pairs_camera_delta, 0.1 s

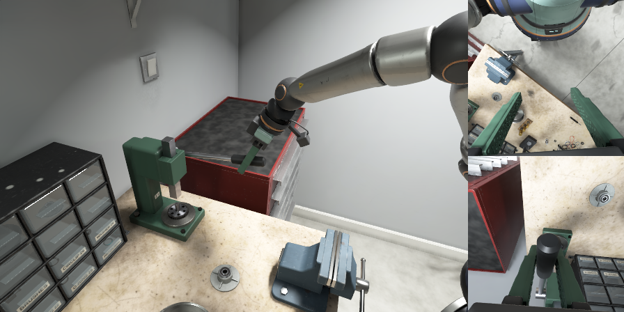R 28 24 715, -40 67 63, -39 50 -78, 26. L 347 5 187, -1 84 54, 38 50 -78, 80. Camera 643, 0 -85 -53

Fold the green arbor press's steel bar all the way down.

R: position x=+1 y=+42 z=+31 rotation rx=-0.4 ry=+1.1 rz=-1.2 grip=-26 | L: position x=-1 y=-1 z=+1 rotation rx=-0.1 ry=+0.0 rz=+0.0
